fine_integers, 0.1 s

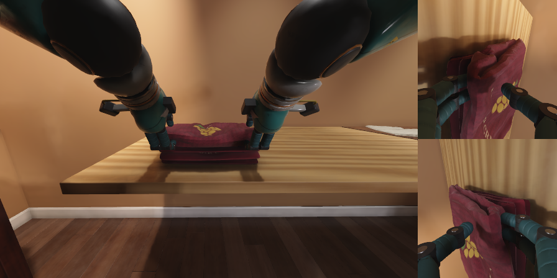R 541 -108 92, 83 -1 -56, -56 0 -83, 37, tips 0 -28 146, 12 25 147, -12 27 147. L 536 102 94, 83 -1 -56, 56 1 83, 37, tips 0 27 146, 12 -27 146, -12 -27 147. Base. Head 0 14. Camera 189 0 161, 97 0 -24, 0 -100 0
54058,-10784,9205,-16265,16417,-8795,3690,0,-2776,14552,1151,2545,14700,-1152,2704,14654,53640,10231,9354,16243,16328,8517,3719,0,2734,14555,1152,-2701,14637,-1151,-2687,14672,0,0,0,13,2435

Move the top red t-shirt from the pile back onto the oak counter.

54039,-10768,9184,-16265,16416,-8795,2795,0,-2276,14552,1151,1945,14700,-1152,2204,14654,53630,10233,9347,16240,16348,8516,2897,0,2234,14555,1152,-2356,14639,-1152,-2187,14672,-4,1,0,13,2409
